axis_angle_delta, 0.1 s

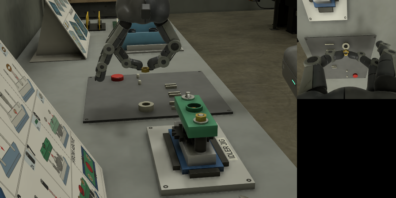R 494 119 974, 1 0 -100, 99 14 1, 9, tips 0 -19 158, 30 95 176, 0 14 160, -30 99 175. Camera 372 994 1231, 12 -93 -35, -99 -12 -2

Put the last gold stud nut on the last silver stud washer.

position: -3.1 4.2 1.0; rotation: 0.03 0.04 1.00 9.5; gripper: 0.0; thumb: 0.0 0.5 -0.2; index: 0.0 0.0 0.0; middle: 0.0 -0.8 -0.4; ring: 0.0 0.0 0.0
